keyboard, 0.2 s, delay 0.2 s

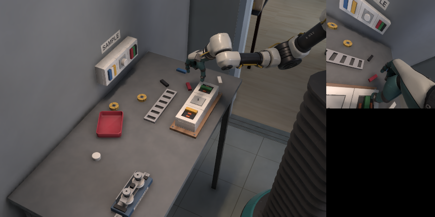R 135 940 1221, 0 100 0, -67 0 75, 45, tips 15 6 125, 15 87 126, 7 44 74, -10 40 66, -22 39 59. Base. Camera 1042, 0 68 73, 100 0 0

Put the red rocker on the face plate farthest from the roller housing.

> a4 f4 w8 e8 x1
